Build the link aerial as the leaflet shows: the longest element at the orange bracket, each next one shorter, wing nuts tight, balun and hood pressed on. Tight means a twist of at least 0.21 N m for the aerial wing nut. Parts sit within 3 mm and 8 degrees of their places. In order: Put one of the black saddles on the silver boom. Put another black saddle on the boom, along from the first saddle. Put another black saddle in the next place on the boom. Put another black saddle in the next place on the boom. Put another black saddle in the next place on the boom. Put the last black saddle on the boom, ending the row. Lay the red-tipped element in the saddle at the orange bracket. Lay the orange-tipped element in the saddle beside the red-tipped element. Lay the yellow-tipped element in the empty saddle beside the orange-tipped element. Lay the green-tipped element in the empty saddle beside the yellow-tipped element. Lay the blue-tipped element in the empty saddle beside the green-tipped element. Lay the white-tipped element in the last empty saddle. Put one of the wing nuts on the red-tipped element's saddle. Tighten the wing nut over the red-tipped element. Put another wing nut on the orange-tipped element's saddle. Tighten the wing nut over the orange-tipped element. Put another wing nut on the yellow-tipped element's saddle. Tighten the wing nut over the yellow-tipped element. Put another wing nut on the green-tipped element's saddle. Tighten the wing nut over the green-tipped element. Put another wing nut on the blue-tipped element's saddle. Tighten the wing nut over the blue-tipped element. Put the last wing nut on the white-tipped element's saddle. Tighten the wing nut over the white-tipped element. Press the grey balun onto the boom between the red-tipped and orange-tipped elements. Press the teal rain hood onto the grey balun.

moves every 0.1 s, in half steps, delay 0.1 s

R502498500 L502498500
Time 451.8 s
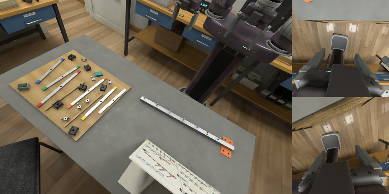C555 R561591437500600501426500567094e601481462 L609572384500600500427500568094e666480403

B500499502
B499497506
B498494512
B498490519
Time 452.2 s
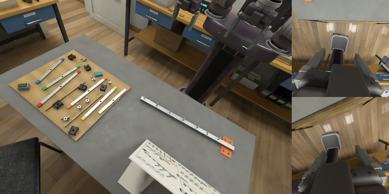C555 R561590437500600501426500567094e600481462 L609572384500600500426500568094e666480403

B497487525
B496484531
B496481537
B495478543
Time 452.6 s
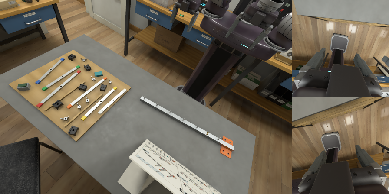C555 R559590433500600501420500560094e597481462 L611572385500600500421500561094e667480408

B495476548
B495472553
B494470558
B493468562
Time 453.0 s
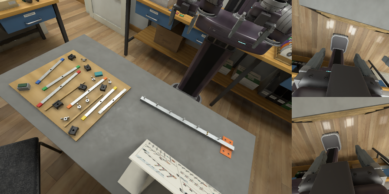C555 R556590427500600501412499547094e589481461 L616572387500600500412500548094e666480418

B493466566
B493464570
B493462573
B493461576
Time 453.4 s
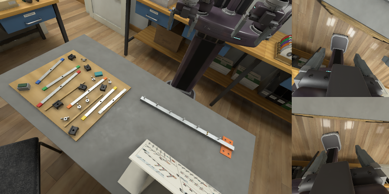C555 R554590418500600501404499528094e580481458 L620572391500600500404500529094e664480431

B493459579
B492458581
B492457584
B492457584
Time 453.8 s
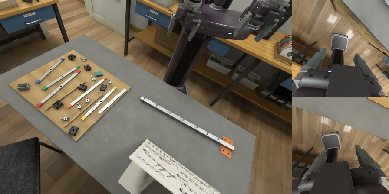C555 R554590406500600501400499504094e569481452 L625572396500600500400500505094e657480446

B492457583
B492456585
B493456584
B493456583
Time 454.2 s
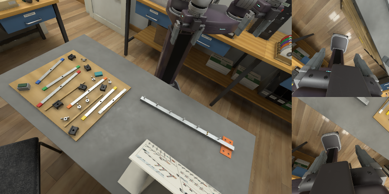C555 R557590395499600501402500478094e560481443 L628572403500600500402500479094e647480460

L500500500 B492458582
B492459581
B493460578
B493461576
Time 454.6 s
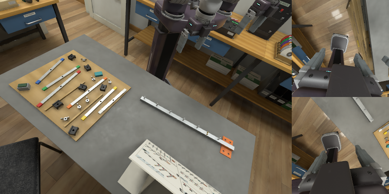C555 R562590385499600501411500455094e554481432 L629572411500600500410501456094e634480470

B493462573
B493464569
B493467564
B494469561
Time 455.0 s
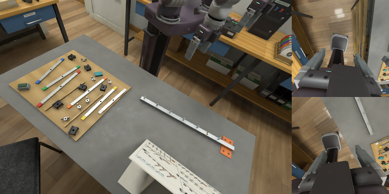C555 R569590377499600501423500436094e551481421 L629572417500600500422501437094e620480476

B494471557
B494473552
B495476546
B496479540
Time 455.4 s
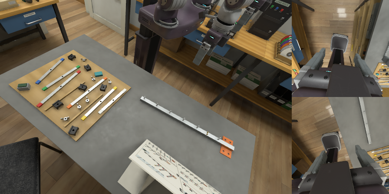C555 R576590373499600500435500424094e550481412 L628572422500600500434501425094e609480478

B496482535
B497485529
B498489522
B498492516
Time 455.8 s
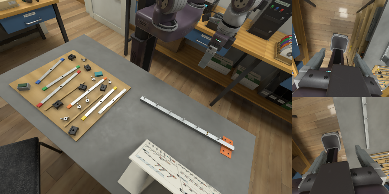C555 R580590370499600500442500418094e550481407 L627572424500600501441501419094e601480479

B498495510
hold
hold
hold
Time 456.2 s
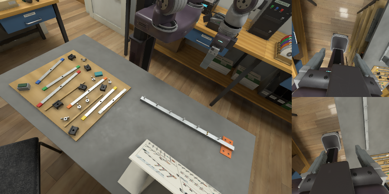C555 R581590370499600500445500417094e550481405 L626572425500600501443501418094e599480479

hold
hold
hold
R485504491500502500460
R468510479500504500460
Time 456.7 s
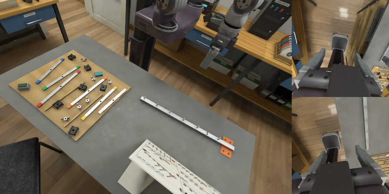C555 R581590370499600500445500417094e550481405 L626572425500600501443501418094e599480479

R449518466498508498463
R434522452496514498500
R422526443496520498500
R417528441496524498500
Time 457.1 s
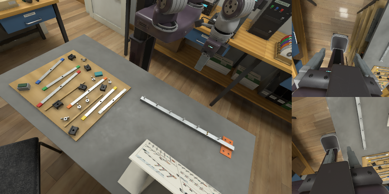C555 R571594363501600500439500420042e548482401 L627572425500600500443500418094e599480479

R417528439494524498500
R417528439494524500500
R417528441494526500500
R414530443494526500500
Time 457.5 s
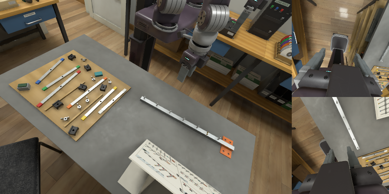C555 R553601349504600498426501432042e543486390 L626572425500600500443500418094e599480479

R414528443492526499500
R412528445492526499500
R412528449494526500500
R410528450494526500500
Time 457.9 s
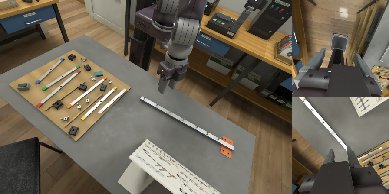C555 R535608337505600493415501448042e534492379 L626572425500600500443500418094e599480479

R408528450494526500500
R409528454494526500500
R407528456492526501500
R405528458492524501500
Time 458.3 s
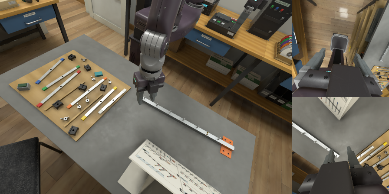C555 R515614326505599489406501465042e523500371 L626572425500600500443500418094e599480479

R405528462494524500500
R405528464494526500500
R403526464492526501500
R402526466494526501500
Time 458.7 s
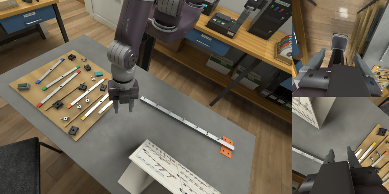C555 R495621317504599484401501483042e511509365 L626572425500600500443500418094e599480479

R400528468494526501500
R400528468492526501500
R402528468492526503500
R404526470494524503500
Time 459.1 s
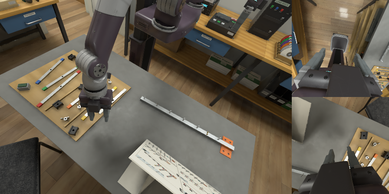C555 R473628309501598480400501502042e499521362 L626572425500600500443500418094e599480479

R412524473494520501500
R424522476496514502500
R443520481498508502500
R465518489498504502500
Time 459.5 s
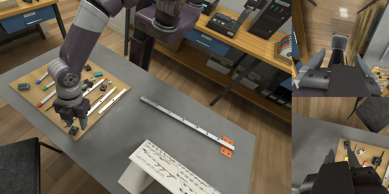C555 R455634303497597477401501517042e490535360 L626572425500600500443500418094e599480479

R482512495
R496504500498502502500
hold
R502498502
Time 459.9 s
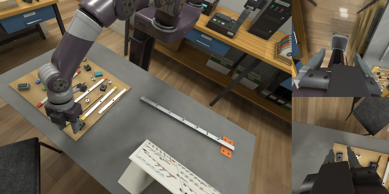C555 R450637301496597477402500519042e488541360 L626572425500600500443501418094e599480479

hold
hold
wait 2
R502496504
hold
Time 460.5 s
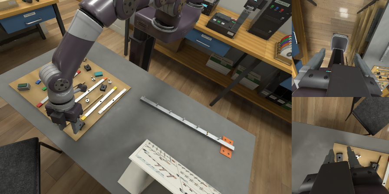C555 R450637301496597476402500519042e488541360 L626572425500600501443501418094e599480479

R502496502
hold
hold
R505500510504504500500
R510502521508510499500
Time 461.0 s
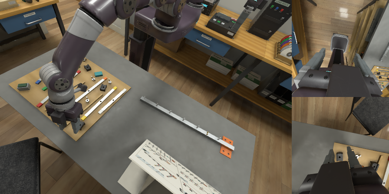C555 R450637302496597476402500519042e488540360 L626572425500600501443501418094e599480479

R516504529512514497500
R519506534514516497500
R518508530512514497500
R512506521508510497500
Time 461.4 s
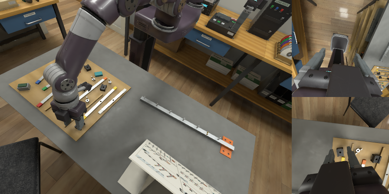C555 R453638307495599485404500528042e489538360 L626572425500600501443501418094e599480479

R507506513
R503504506
hold
hold
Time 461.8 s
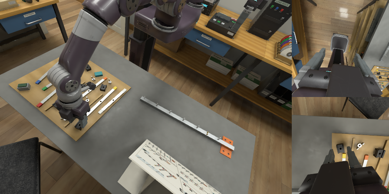C555 R454639310496599488406500533042e490538360 L626572425500600501443501418094e599480479

hold
R500506502
R500514500500502500500
R500520500
R500520500
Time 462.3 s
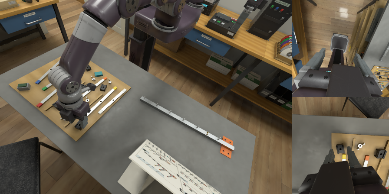C555 R454641310496599489406500533042e490540359 L626572425500600501443501418094e599480479

R500514500
R500506500
hold
hold
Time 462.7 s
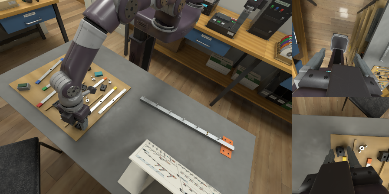C555 R454645309496599489406500533042e489543359 L626572425500600501443501418094e599480479

R502498502500500500460
R502498502500500500460
R500498502500500500463
hold
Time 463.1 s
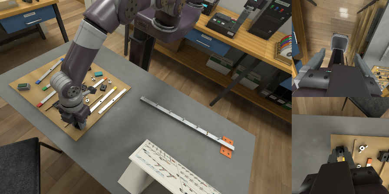C555 R454645309496599489406500533025e489543359 L626572425500600501443501418094e599480479

R502494502
R502478502
R506460502
R530448506
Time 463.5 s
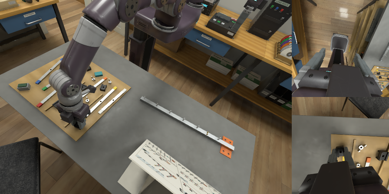C555 R454642309496599489406500533025e489542359 L626572425500600501443501418094e599480479

R559446509500502500500
R587462513
R605484515502502498500
R611496515502502498500
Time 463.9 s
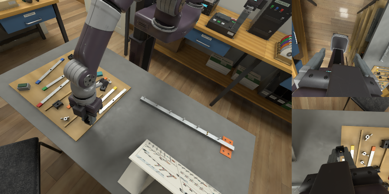C555 R468633311495599488406499535025e496528360 L626572425500600501443501418094e599480479

R611498515500502498500
R611500515500504498500
R613500515
R613498515500502498500
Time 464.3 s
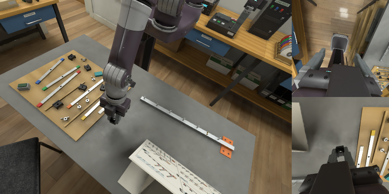C555 R492633314495599488407500537025e509520359 L626572425500600501443501418094e599480479

R613498513500504498500
R614500509
R614500507502502498500
R614500505502502498500
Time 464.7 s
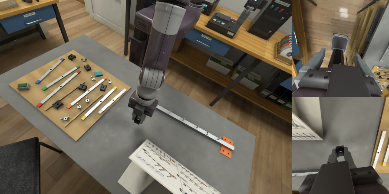C555 R516633315495599488408500539025e524516358 L626572425500600501443501418094e599480479

R614500503500504498500
R614498499
R613498497500502498500
R613500495500502498500
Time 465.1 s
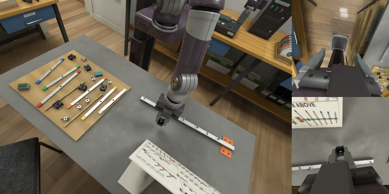C555 R541633315494599489409499541025e540515357 L626572425500600501443501418094e599480479

R613500491500502498500
R613498489500504498500
R613498487
R612498485500502498500
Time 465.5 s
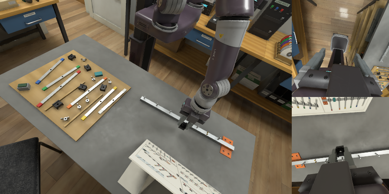C555 R565633312494599489410499544025e555518358 L626572425500600501443501418094e599480479

R612498483500502498500
R612498485500502498500
R609498487498502498500
R601498488498502498500
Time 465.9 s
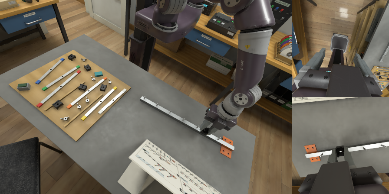C555 R588633308493599490411499545025e568525358 L626572425500600501443501418094e599480479

R591498488
R569500492
R547504496500500498500
R524504498
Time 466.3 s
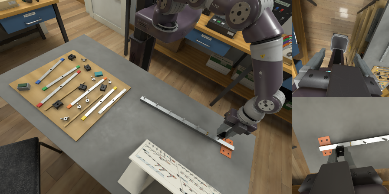C555 R606633305494599489411499546025e578534358 L627572425500600501443501418094e599480479

hold
R500500502
hold
hold
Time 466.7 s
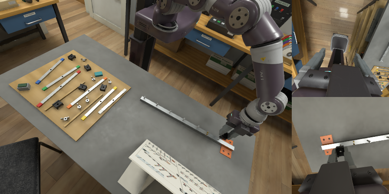C555 R608634305494599489411500546025e579537358 L626572425500600501443501418094e599480479

hold
hold
hold
R498496504
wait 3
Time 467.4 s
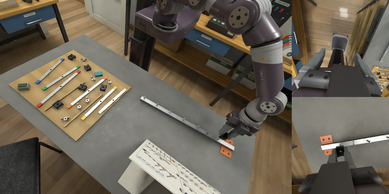C555 R607634305494599489411500546025e579537358 L626572425500600501443501418094e599480479

hold
R496500500
R494502496
R495502494
R494502496
R496504498
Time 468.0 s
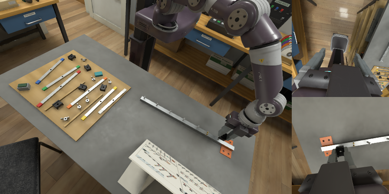C555 R607635303494599490411500546025e579538357 L626572425500600501443501418094e599480479

R498506502
R500506502
R500508502
R500508502
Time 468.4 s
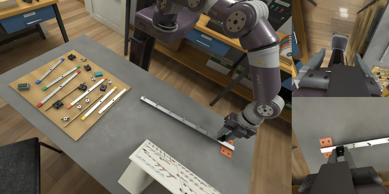C555 R606637303494599490411500546025e579539357 L626572425500600501443501418094e599480479

R498508504
R498508504
R500508504
R500508502
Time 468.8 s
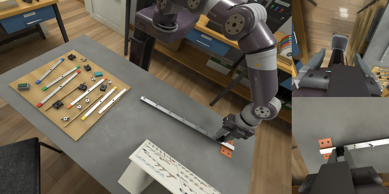C555 R606639303494599489411500546025e579541357 L626572425500600501443501418094e599480479

R500508502
R500506502
R500506502
R498508504
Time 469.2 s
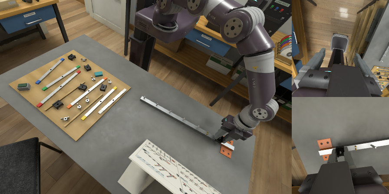C555 R606642303494599490411500546025e579543356 L626572425500600501443501418094e599480479

R498508504
R500508504
R500506502
hold
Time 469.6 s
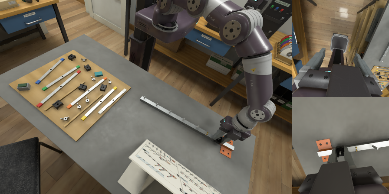C555 R606644303494599490411500546025e579545356 L626572425500600501443501418094e599480479

hold
R500498502
hold
hold
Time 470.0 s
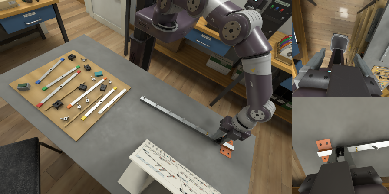C555 R606644303494599489411500546025e579545356 L626572425500600501443501418094e599480479

hold
hold
R500498502500500500515
hold
hold
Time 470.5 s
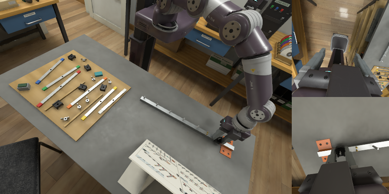C555 R606644303494599490411500546040e579545356 L626572425500600501443501418094e599480479

hold
R498490504
R498474504
R485462509500500500503
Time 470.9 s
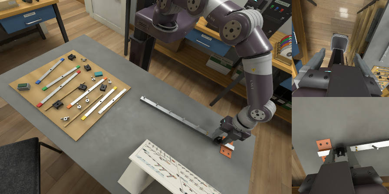C555 R606643303494599489411500546040e579544356 L626572425500600501443501418094e599480479

R456462520
R427470532500498500500
R410484539500494500500
R402494542502492500500
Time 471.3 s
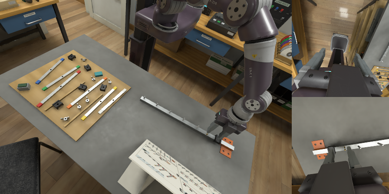C555 R595636307495599489411500545043e574532358 L626572425500600501443501418094e599480479

R398498544504494500500
R398498544504494500500
R398500544504492500500
R398500546504492500500
